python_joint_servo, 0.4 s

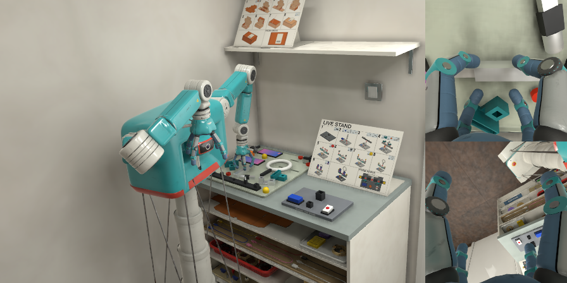R joints 92 66 -44 127 124 -108 1, 285 -209 453, 0 0 -100, 0 100 0, 126, tips 0 -73 123, 72 0 123, 0 72 123, -72 0 123. L joints 4 112 -102 123 -36 -13 -113, -21 555 41, 0 0 -100, 58 -82 0, 57, tips 0 35 123, 35 0 123, 0 -35 123, -35 0 123. Torso joints 564. Base. Camera 1040 -1264 961, -53 78 -34, 84 53 -11
right.servo_j([1.602, 1.145, -0.761, 2.222, 2.169, -1.885, 0.010])
right.gripper.move(0.126)
right.move_thumb(0.000, -0.073, 0.123)
right.move_index(0.072, 0.000, 0.123)
right.move_middle(0.000, 0.072, 0.123)
right.move_ring(-0.072, 0.000, 0.123)
left.servo_j([0.064, 1.949, -1.780, 2.143, -0.625, -0.232, -1.974])
left.gripper.move(0.057)
left.move_thumb(0.000, 0.035, 0.123)
left.move_index(0.035, 0.000, 0.123)
left.move_middle(0.000, -0.035, 0.123)
left.move_ring(-0.035, 0.000, 0.123)
torso.move(0.564)
base.move(0.000, 0.000, 0.000)

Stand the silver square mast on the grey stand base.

left.servo_j([0.063, 1.884, -1.777, 2.099, -0.583, -0.251, -2.004])
left.gripper.move(0.054)
left.move_thumb(0.000, 0.034, 0.124)
left.move_index(0.034, 0.000, 0.124)
left.move_middle(0.000, -0.033, 0.124)
left.move_ring(-0.034, 0.000, 0.123)
